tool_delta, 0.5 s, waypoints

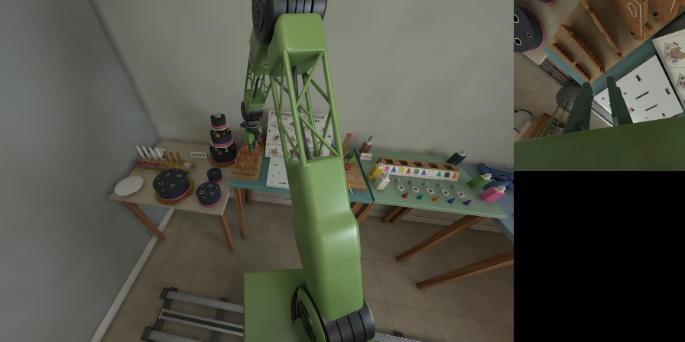R -25 614 763, 0 100 0, 57 0 82, 26. Base. Camera 1633, 0 71 70, 100 0 0

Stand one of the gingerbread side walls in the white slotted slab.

R537478568500499449500
